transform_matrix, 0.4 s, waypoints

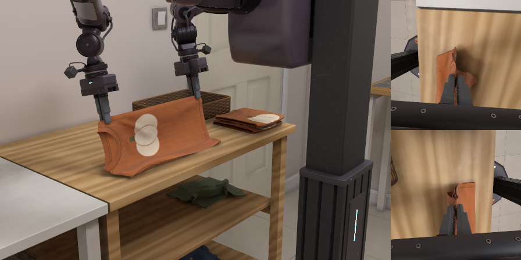R 488 -172 975, -22 0 -98, -98 0 22, 4. L 487 212 974, -22 0 -98, 98 0 -22, 4. Base. Camera -588 1053 1341, 63 -72 -29, -75 -66 -1
right matrix: 0.004 -0.975 -0.220 0.488 -1.000 -0.004 0.000 -0.172 -0.001 0.220 -0.975 0.975; gripper: 0.004
left matrix: -0.002 0.975 -0.221 0.487 1.000 0.003 0.001 0.212 0.002 -0.221 -0.975 0.974; gripper: 0.004
base: 0.000 0.000 0.000

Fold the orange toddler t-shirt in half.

right matrix: 0.003 -0.964 -0.266 0.459 -1.000 -0.004 0.003 -0.171 -0.003 0.266 -0.964 0.995; gripper: 0.006
left matrix: -0.003 0.964 -0.264 0.459 1.000 0.004 0.003 0.214 0.004 -0.264 -0.964 0.994; gripper: 0.006
